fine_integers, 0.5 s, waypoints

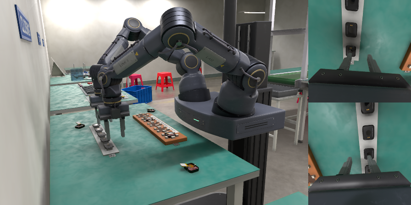R 516 -188 57, -1 0 -100, 100 1 -1, 45. L 515 20 57, -1 0 -100, -100 -1 1, 45. Base. Camera 693 865 388, -36 -90 -24, -92 38 -4
51572,-18806,5653,-22073,-22243,48,4507,51508,2022,5729,22283,-22115,-114,4518,0,0,0

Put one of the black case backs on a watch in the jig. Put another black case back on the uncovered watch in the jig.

54683,-18552,4290,-22088,-22260,42,4507,54583,1856,4294,22294,-22131,-48,4609,3,9,1
